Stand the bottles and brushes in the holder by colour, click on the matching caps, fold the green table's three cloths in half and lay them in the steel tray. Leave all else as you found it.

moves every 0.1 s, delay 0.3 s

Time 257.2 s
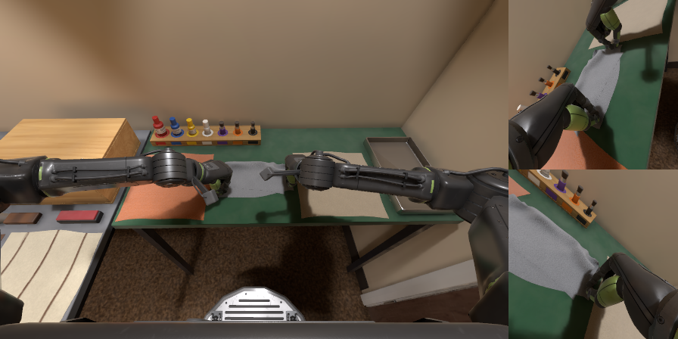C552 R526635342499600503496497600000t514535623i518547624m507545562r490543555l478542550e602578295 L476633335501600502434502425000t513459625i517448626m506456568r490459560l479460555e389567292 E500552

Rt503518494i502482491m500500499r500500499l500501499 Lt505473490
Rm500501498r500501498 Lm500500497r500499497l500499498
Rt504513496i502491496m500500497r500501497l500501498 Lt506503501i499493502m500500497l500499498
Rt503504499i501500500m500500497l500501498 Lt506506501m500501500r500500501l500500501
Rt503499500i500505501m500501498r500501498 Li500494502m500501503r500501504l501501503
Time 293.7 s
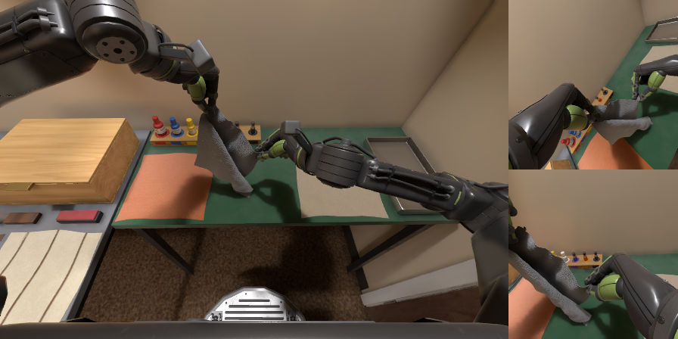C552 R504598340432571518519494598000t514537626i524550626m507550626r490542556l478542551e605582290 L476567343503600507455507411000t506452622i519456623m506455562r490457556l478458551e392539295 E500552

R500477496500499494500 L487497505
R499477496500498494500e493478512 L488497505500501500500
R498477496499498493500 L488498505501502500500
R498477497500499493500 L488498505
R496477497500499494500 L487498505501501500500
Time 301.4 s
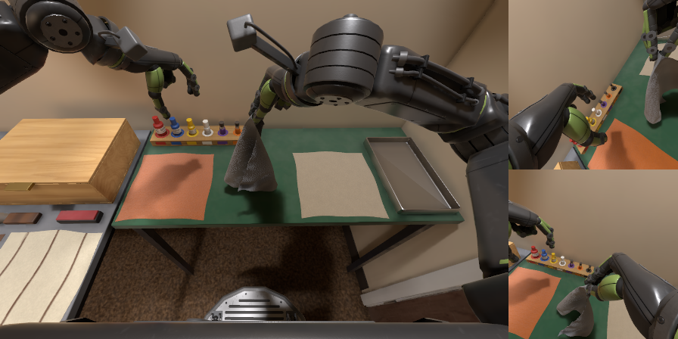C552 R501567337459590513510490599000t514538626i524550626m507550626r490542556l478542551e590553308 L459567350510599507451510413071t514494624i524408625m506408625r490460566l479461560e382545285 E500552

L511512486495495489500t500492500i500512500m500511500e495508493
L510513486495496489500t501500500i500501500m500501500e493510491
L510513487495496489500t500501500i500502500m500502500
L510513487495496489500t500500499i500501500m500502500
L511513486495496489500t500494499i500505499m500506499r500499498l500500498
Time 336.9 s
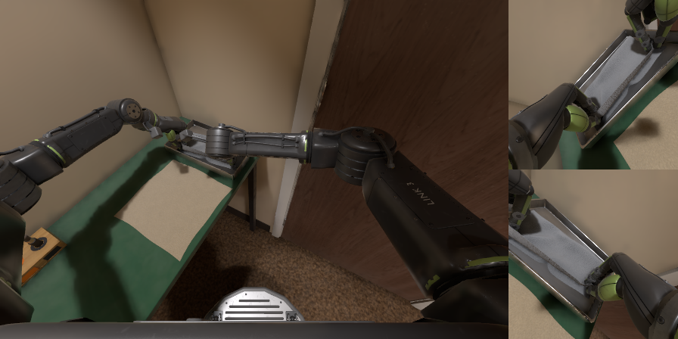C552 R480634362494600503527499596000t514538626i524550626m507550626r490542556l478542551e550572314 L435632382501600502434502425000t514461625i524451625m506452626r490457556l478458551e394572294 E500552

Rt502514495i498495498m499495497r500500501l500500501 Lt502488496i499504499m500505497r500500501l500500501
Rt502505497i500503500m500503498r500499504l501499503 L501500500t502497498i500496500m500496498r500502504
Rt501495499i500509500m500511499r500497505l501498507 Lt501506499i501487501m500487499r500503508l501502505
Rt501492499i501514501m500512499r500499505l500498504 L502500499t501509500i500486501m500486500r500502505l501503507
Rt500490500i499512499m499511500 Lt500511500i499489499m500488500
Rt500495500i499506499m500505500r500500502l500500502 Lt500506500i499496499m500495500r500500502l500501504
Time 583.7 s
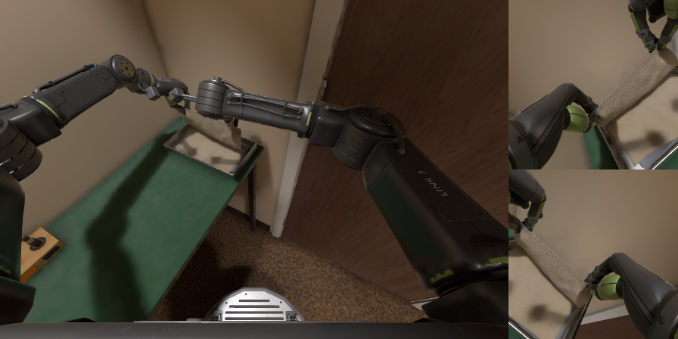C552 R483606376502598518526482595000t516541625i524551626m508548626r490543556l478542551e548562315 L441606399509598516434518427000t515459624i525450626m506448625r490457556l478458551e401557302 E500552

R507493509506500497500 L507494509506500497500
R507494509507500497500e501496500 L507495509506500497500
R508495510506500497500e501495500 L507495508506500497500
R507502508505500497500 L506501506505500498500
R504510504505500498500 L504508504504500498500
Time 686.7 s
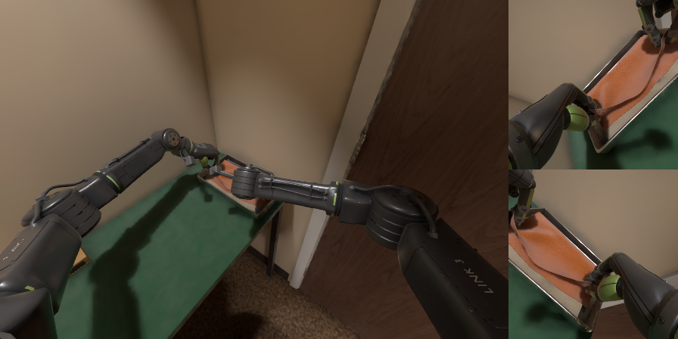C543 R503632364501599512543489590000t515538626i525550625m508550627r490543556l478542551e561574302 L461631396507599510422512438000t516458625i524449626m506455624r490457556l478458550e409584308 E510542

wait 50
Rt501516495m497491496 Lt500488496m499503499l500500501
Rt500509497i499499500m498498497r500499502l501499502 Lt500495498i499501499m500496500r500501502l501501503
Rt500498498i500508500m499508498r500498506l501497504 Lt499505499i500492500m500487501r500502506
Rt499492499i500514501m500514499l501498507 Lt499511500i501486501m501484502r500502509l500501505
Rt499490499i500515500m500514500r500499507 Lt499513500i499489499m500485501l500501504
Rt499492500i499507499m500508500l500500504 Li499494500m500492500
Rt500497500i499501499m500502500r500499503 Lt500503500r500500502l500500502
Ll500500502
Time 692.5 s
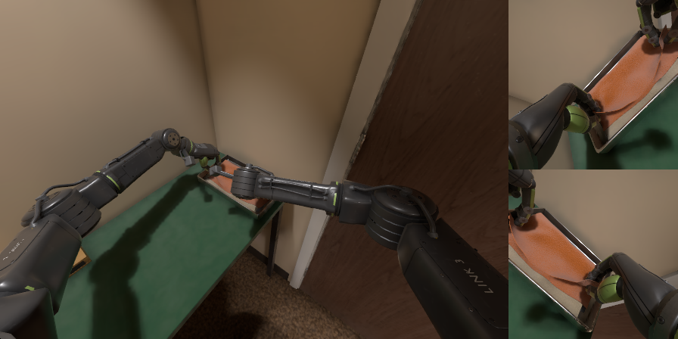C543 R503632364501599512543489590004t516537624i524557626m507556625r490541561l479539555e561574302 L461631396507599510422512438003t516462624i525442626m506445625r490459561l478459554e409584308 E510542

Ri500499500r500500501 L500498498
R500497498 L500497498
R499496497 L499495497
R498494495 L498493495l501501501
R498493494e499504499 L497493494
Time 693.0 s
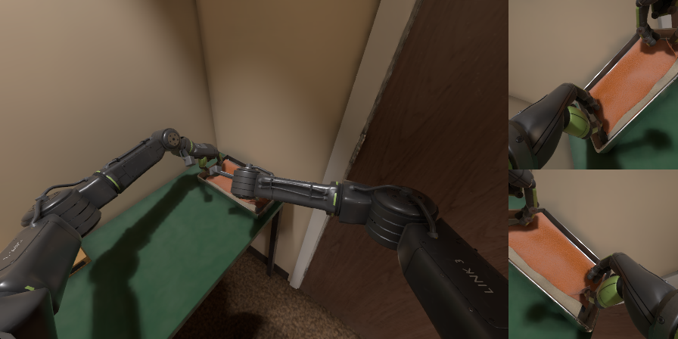C543 R503632364501599512543489590018t515530624i524564625m506563625r490540566l478539559e561574302 L461631396507599510422512438018t515470624i524436626m506437625r490460566l478460558e409584308 E510542

R497492494 L497492494
R497491494 L497490494
R496487493 L497487494
R497484493 L497483494e493491499
R497479494 L497478494
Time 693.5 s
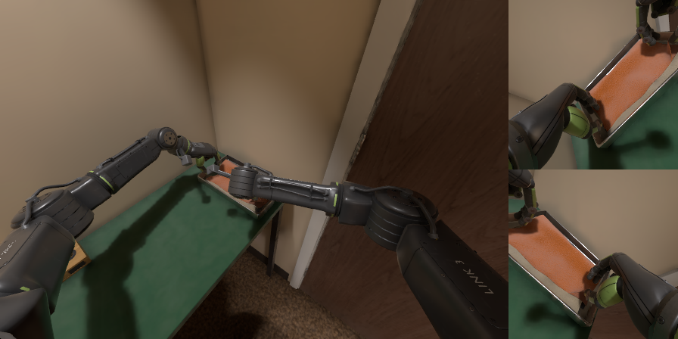C543 R502630362501599512543488590018t515530624i524563625m506563625r490540566l478539559e561575302 L460628394507599510422512438018t515470624i524436626m506437625r490460566l479461559e406583307 E510542

R498475495 L498475495
R498471496 L499471497
R499470497 L500470497
R500474497 L500474497
R500481498e498488502 L500480498
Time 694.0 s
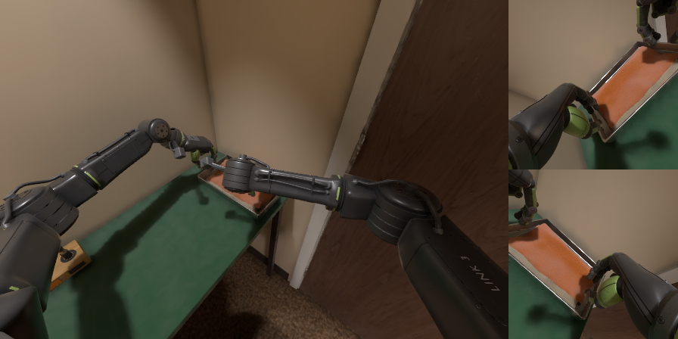C543 R500620359501599512543488590018t515530624i524563625m506563625r490540566l478539559e561571303 L458619391507599511422512438018t515470624i524436626m506437625r490460566l479461559e402579305 E510542

R501490499 L500488499
R501496499
L501499499
hold
R501498498t500491500i500509500m500509500 L502498498t500509500i500492500m500492500
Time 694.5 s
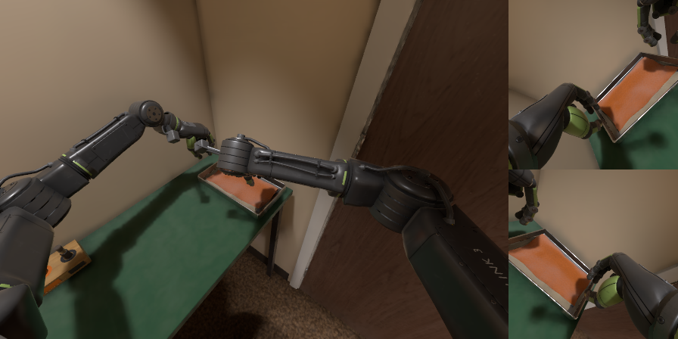C542 R499609359501599512543489590018t515530624i524563625m506563625r490540566l478539559e561565304 L457607391507599510422512438018t515470624i524436626m506437625r490460566l479461559e401574306 E510542

R503496496t500479500i500521500m500521500 L503495495t500520500i500480500m500480500
R505494494501499500500t500469500i500532500m500532500 L503492491500499500500t500531500i500470499m500472500
R506491492t501469500i500531500m500534500 L504488488500498500500t500534499i500466498m500465500
R508489491500499500500t500477499 L506486487500497500500
R508488491t500487498i500509499 L506486487t500513498
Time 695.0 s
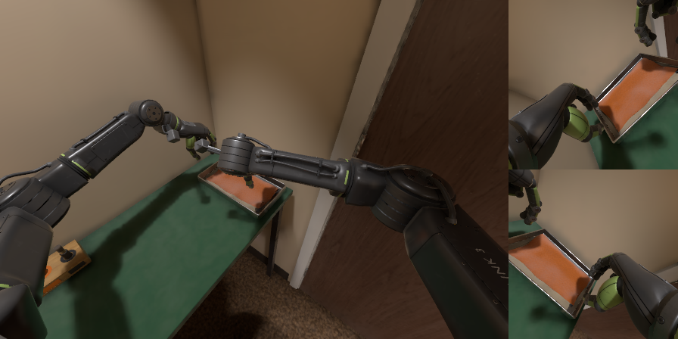C543 R500608358501599512542488590045t515517624i524577626m506577625r490540566l478539559e562565304 L458606390507599510422512438044t515482625i524423626m506423626r490460566l479461559e400574306 E510542

R508488491500498500500i500504499 L506486486500498500500
R508489491 L505485487500497500500
R508489491500499500500 L506486486
R508488491500499500500 L505489484500498500500
R507489490499498500500 L503492483500497501500e491494493
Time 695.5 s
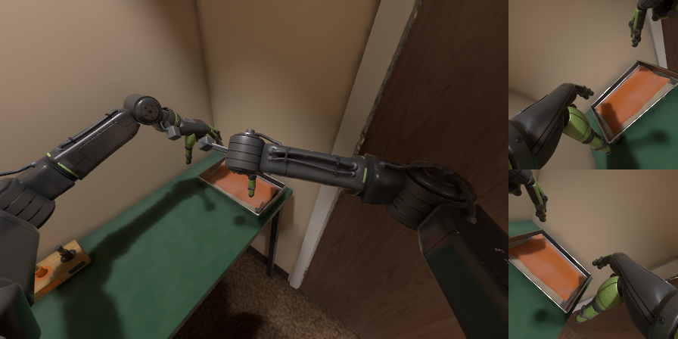C543 R504602354501599513540488591096t515488623i524605625m507606625r490540566l478539559e567563303 L460599383507599511425512435096t515512623i524394624m506394626r490460566l479461559e396572303 E510542

R508491489499498500500e511493498 L502494481499496500500
R509493488500498500500e511488498 L501494481500496500500
R509494487500498500500e514485498 L501495480500496500500
R509495487500497500500e513489497 L501495480500496500500
R509495487500497500500e512496497 L501494481500497500500
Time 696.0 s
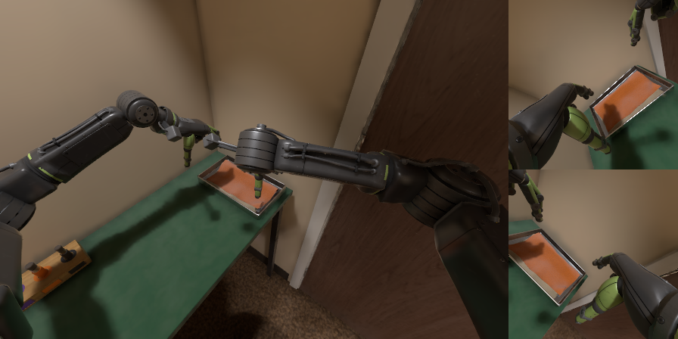C542 R508598349501599512537488592096t515487623i524605625m507606625r490540566l478539559e573560302 L462595374506599511429512430096t515512623i524394624m506394625r490460566l479461559e392569300 E510542

R509494487 L502494481500497500500
R509496487499498500500 L502496481499496500500
R509495488500497500500 L501495481499496500500
R509495487500497500500 L501495480500496500500
R509495487500498500500 L501495480500496501500
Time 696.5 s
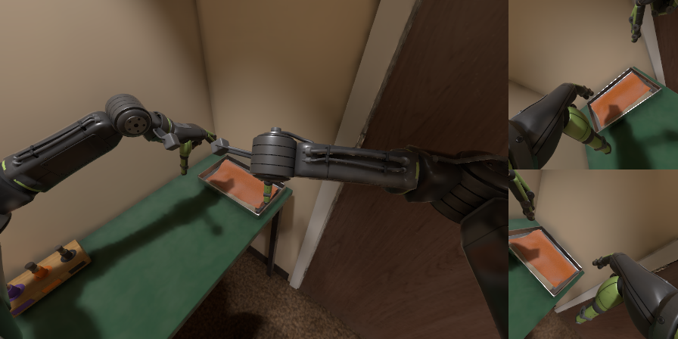C542 R512595342500599513533488594096t515487623i524605625m507606625r490540566l478539559e580555301 L462593364506599512435513425096t515512623i524394624m506394625r490460566l479461559e387568295 E510542

R509495487500498500500e512489495 L501495481500497501500
R510495488500498500500e512482494 L501495482500497500500
R509494487500497500500 L501495481500496500500
R509495487499497500500 L501495480500496500500
R509495487499498500500 L501495481500496500500
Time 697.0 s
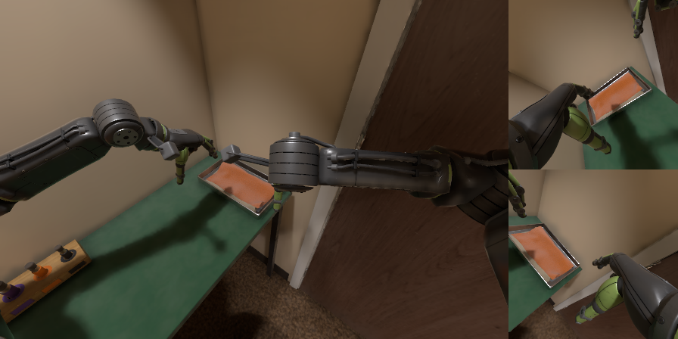C542 R517593336499599513528488595096t515487623i524605625m507606625r490540566l478539559e586553298 L462591354504599512440512421096t515512623i524394624m506394625r490460566l479461559e383566291 E510542

R509495487500498500500 L502495481499497500500
R509495487500497500500 L501495481499497500500
R509495488500497500500 L501495481500496500500
R508495489500498500500 L502495483500496500500
R507496490500498500500 L502495486
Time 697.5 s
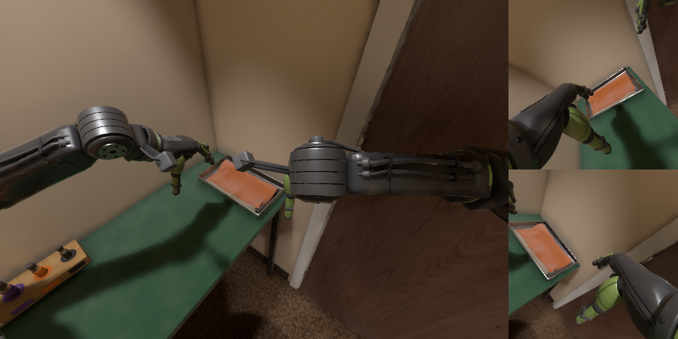C542 R521590329499599512523488597096t515487623i524605625m507606625r490540566l478539559e593550295 L462589344504599512446512417096t515512623i524394624m506394625r490460566l479461559e380564287 E510542

R505497492 L501497489500499501500
R503498495 L500498492500498501500
L500498496500499500500
hold
R501499498
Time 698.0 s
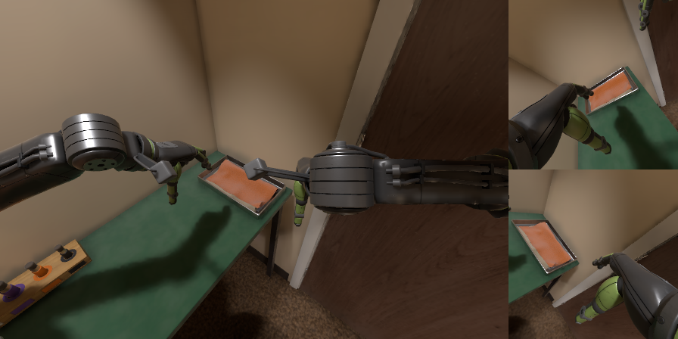C542 R524588325498599513520488597096t515487623i524605625m507606625r490540566l478539559e597549292 L462587337503599512450512414096t515512623i524394624m506394625r490460566l479461559e379563285 E510542

hold
E504500
E523500
E554500
E587500
E612500
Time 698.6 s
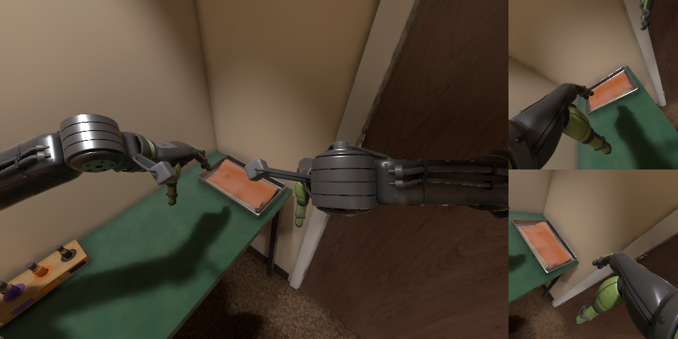C542 R525588324498599512520488597096t515487623i524605625m507606625r490540566l478539559e598549292 L463587337503599512451512414096t515512623i524394624m506394625r490460566l479461559e379563285 E510542

L501499498 E622500
E615500
E591500
E556500
hold
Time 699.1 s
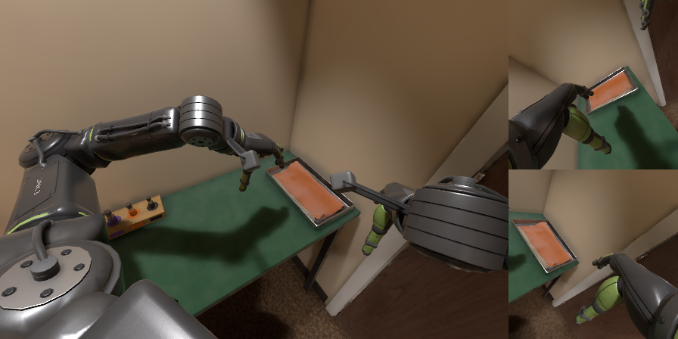C542 R564588304504599512561488578096t515487623i524605625m507606625r490540566l478539559e615549242 L513587342508599510418512444096t515512623i524394624m506394625r490460566l479461559e415563333 E536542

R500499499
hold
hold
hold
hold
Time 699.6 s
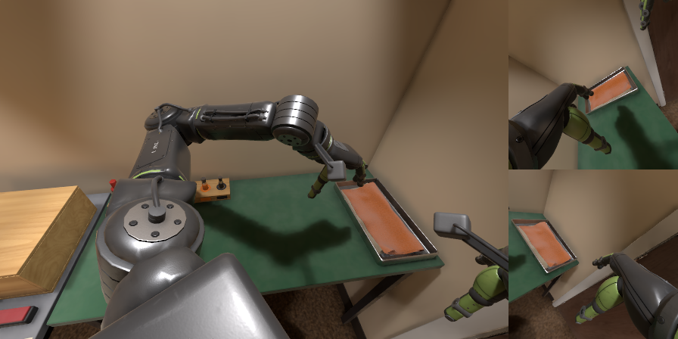C542 R583588280507599510583488555096t515487623i524605625m507606625r490540566l478539559e612549205 L547587332511599506404512473096t515512623i524394624m506394625r490460566l479461559e452563355 E555542

hold
hold
hold
hold
hold
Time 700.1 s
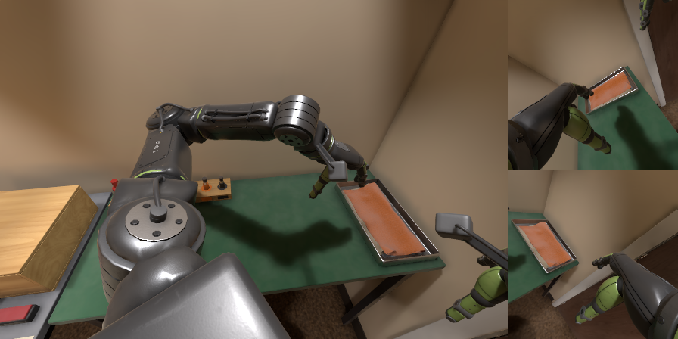C542 R584588279508599510583488555096t515487623i524605625m507606625r490540566l478539559e612549205 L548587332511599506404512474096t515512623i524394624m506394625r490460566l479461559e453563355 E555542

hold
hold
hold
hold
hold
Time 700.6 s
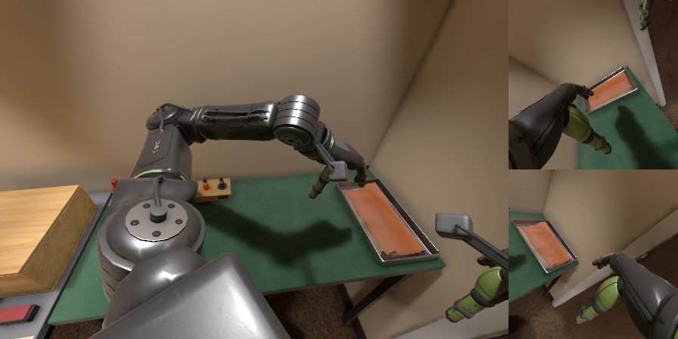C542 R584588279508599510583488555096t515487623i524605625m507606625r490540566l478539559e612549205 L548587332511599506404512474096t515512623i524394624m506394625r490460566l479461559e453563355 E555542

done
